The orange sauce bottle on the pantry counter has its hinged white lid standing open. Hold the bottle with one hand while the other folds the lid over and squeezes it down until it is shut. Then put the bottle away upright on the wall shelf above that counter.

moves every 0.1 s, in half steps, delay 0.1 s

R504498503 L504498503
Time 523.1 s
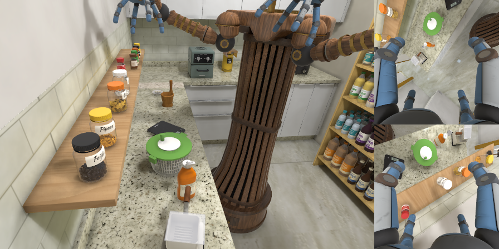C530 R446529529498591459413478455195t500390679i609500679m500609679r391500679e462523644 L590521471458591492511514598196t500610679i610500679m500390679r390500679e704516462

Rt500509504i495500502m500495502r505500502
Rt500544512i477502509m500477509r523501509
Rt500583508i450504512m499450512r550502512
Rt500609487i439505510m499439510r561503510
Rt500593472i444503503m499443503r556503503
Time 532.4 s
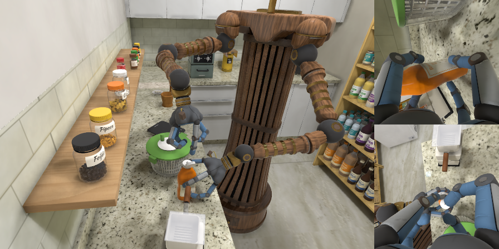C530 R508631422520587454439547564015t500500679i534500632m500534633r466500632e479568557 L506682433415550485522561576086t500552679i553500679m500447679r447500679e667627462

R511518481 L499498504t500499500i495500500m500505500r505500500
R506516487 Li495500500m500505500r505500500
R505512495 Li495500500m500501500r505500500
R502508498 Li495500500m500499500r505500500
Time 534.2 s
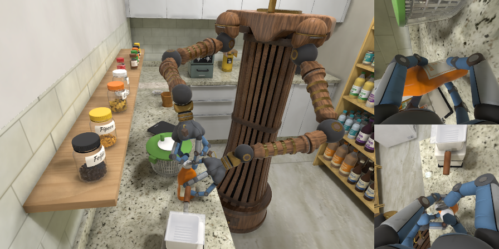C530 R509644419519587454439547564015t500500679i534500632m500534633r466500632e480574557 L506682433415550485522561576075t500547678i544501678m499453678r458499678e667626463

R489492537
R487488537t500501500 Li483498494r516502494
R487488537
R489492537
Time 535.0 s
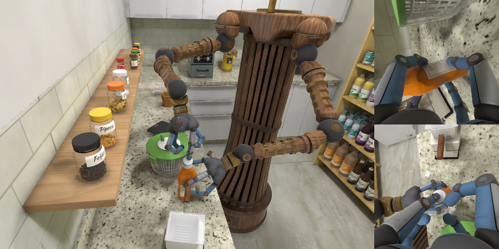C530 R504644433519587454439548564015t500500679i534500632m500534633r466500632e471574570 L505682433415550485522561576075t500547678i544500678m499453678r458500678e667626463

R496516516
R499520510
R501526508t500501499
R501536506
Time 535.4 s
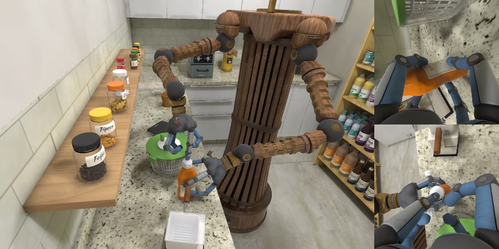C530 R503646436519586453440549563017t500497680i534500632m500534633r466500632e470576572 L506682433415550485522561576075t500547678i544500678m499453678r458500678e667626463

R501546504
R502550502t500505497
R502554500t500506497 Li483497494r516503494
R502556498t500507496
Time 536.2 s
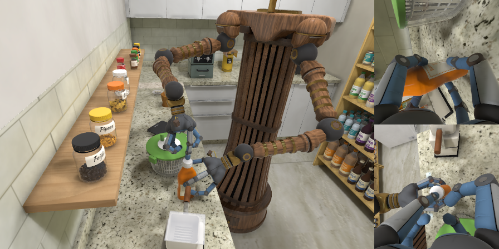C530 R503646436521584451440551562018t500497680i534500632m500534633r466500632e470577573 L506682433415550485522561576075t500547678i544500678m498453678r458500678e666626462

R502548500t500509495 Lt500481493i473497488m503526490r526502489
R502536500t500509495 Li472497488m503527489r527502488
R502516502t500510495
R501496506t500510494 Lr527503488
R499476524t500510494 Li472496488
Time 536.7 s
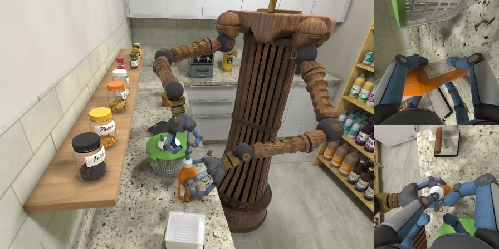C530 R503646436521585452440549563016t500499680i534500632m500534633r466500632e470576573 L505682433415550485523561576073t500547678i543501678m499454678r459500678e666626462

R496460546 Li472495488m502526490
R490462571t500496502e471474551 L503494505
R487480593t500493504e467486568 L503490505
R484496603e467500580 L501478504
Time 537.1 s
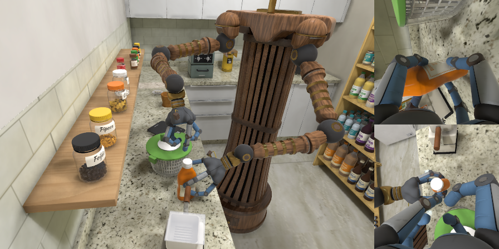C530 R501640447519586453439548564010t500505676i534500632m500534633r466500632e463571585 L505682433415550485523561576073t500547678i542501678m498454678r458500678e667626462

R484504607e468504590 L501466506
R483510609t500499501e474510589 L501450506t499481493i474496489m506526490r528502488
R483514609e480514590 L501436508
R483516607e483510595 L498418512
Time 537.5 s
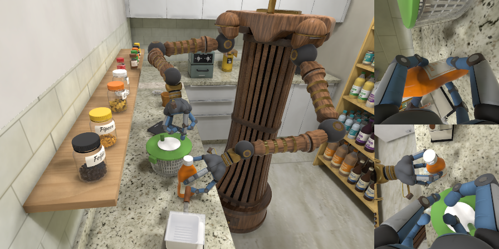C530 R497641470519586453439548564015t500500679i534500632m500534633r466500632e456572607 L505674433415550485522561576073t500547678i542501678m497455678r458501678e668623461

R485520607e487512595 L497414520
R484522605e494516592 L493406525500502502500
R484522605e500518593 L490402531500504500500
R484524605e503512595 L486402541500504500500
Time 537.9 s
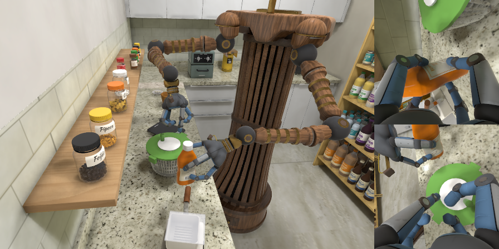C530 R493645493519586453439548563015t500500679i534500632m500534633r466500632e454574630 L504656437415550485523561576073t500547678i542501678m497455678r458500678e668617457

R484526605 L486406546500504502500
R484524605 L483410554500506502500
R486526603e519514597 L482412558500506500500
R486528603e524508592 L480418562500506500500
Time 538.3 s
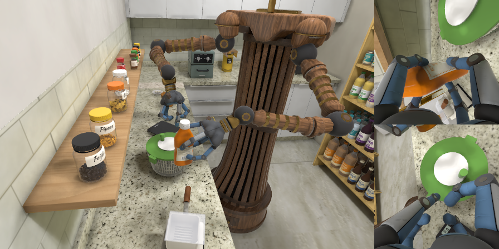C530 R489651516519586453439548563015t500500679i534500632m500534633r466500632e458577654 L500636448415551488526561575073t500547678i542501678m497455678r458501678e664609453

R486528601e528506591 L479420566500506502500t499481493i474495489m507526490r528503487
R488524591e529504583 L476422569500504502500
R490520575 L476426571500504502500
R495516554 L474428573500506502500
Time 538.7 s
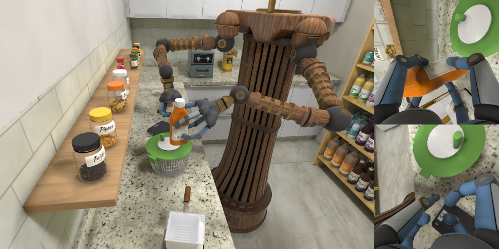C530 R485657536519586453439548563015t500500679i534500632m500534633r466500632e465578674 L494619463414551491528561574073t500547678i542501678m497455678r458500678e654603450

R497510534 L474430573500506500500
R500504516 L474434575500506500500
L474436575500506502500t499481493m508526490
L471438579t499481493e433476505
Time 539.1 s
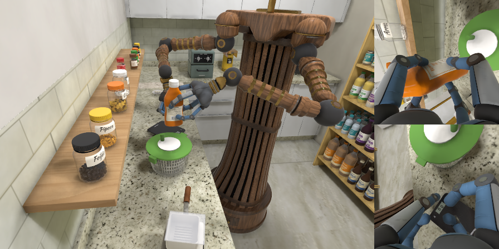C530 R484659543519586453439548564015t500500679i534500632m500534633r466500632e467579678 L487605479414551495532561573073t500547678i542501678m497455678r458500678e642594449

L471436581502504502500t499481493
L469438583500506502500t499481493
L467438580500506502500t499481493
L467440580500506502500t499481493
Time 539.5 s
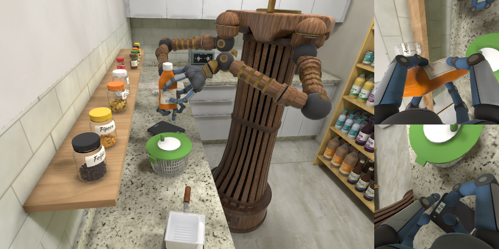C530 R484659543519586454439548564015t500500679i534500632m500534633r466500632e467578678 L480593497414551498534561571073t500547678i542501678m497455678r458500678e626587451

L467442578500506502500t499481493
L463440576500506502500t498481493m508526490
L460440573t498481493e423462530
L461442565500504502500t498481493m509526490r529503487e429468533
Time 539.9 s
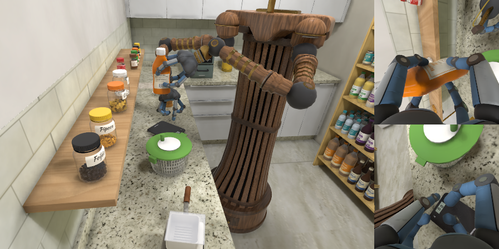C530 R484659543519586454439548564015t500500679i534500632m500534633r466500632e467578678 L471581514414551501537561570073t500547678i542501678m497455678r458500678e610577456

L466446558500506502500t498481493e439466530
L472454545t498481493
L477462533t498481493
L485472520502502502500t498481493i474494489
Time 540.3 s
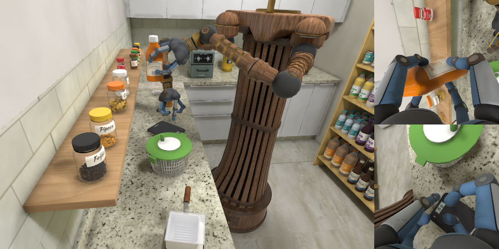C530 R484659543519586454439548564015t500500679i534500632m500534633r466500632e467579678 L462571525414551504539561569073t500547678i542501678m498455678r459500678e599570462

L494480513t498481493r529504487
L499488504t498481493
Lt498481493
Lt498481493
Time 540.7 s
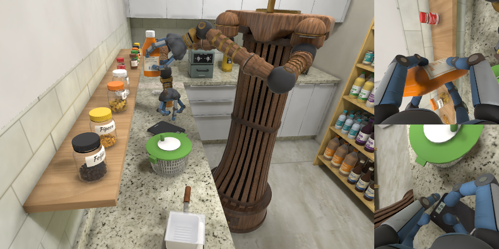C530 R484659543519586454439548564015t500500679i534500632m500534633r466500632e466579678 L459568527414550505539561569073t500547678i542501678m498455678r459500678e597568463

Lt498481493
Lt498481493
Lt498481493
R506498499 L508494501t498481493
L510494499t498481493
R506498499 Lt498481493i474493489
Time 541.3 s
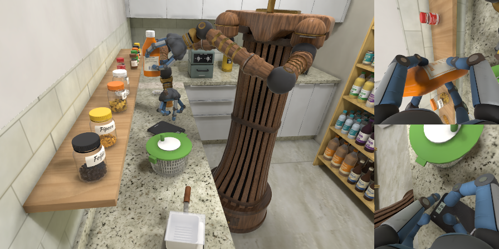C530 R484659543519586454439548564015t500500679i534500632m500534633r466500632e466579678 L460568528414550505539561569073t500547678i542501678m498455678r459500678e597568462

Lt498481493r528505487
L506496501t498481493
Lt498481493
L502496500t498481493
L494494501t498481493
